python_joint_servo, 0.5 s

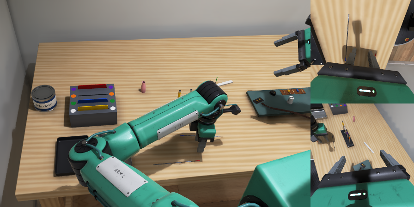R joints 46 61 -29 118 -100 71 -24, 595 -276 253, 53 50 -68, 83 -46 31, 110. L joints 64 20 -77 104 -113 98 -29, 507 8 27, 0 0 -100, -95 31 0, 37. Torso joints 616. Camera -71 428 864, 66 -29 -70, -34 -94 6
right.servo_j([0.810, 1.057, -0.499, 2.057, -1.737, 1.235, -0.422])
right.gripper.move(0.110)
left.servo_j([1.115, 0.346, -1.351, 1.807, -1.981, 1.714, -0.505])
left.gripper.move(0.037)
torso.move(0.616)

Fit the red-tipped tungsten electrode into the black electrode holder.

left.servo_j([1.081, 0.446, -1.338, 1.946, -1.982, 1.723, -0.393])
